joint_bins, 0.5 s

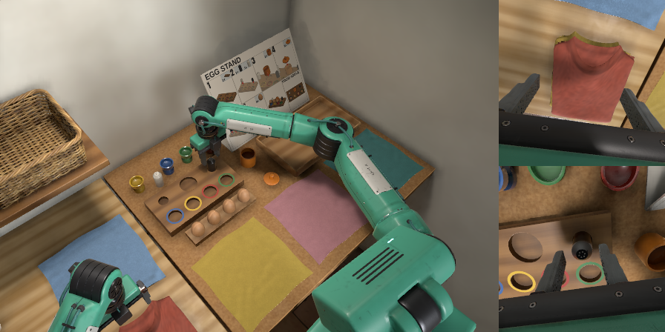R joints 90 26 -86 62 -93 93 -144, 757 -207 92, 1 0 -100, 0 -100 0, 46. L joints 94 60 -79 121 99 -102 62, 477 280 169, -1 0 -100, 0 -100 0, 110. Torso joints 523. Base. Camera 90 266 1070, 44 -43 -79, -69 -72 1

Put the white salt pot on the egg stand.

137 107 125 128 107 111 174 106 128 128 128 128 128 128 128 255 128 128 128 128
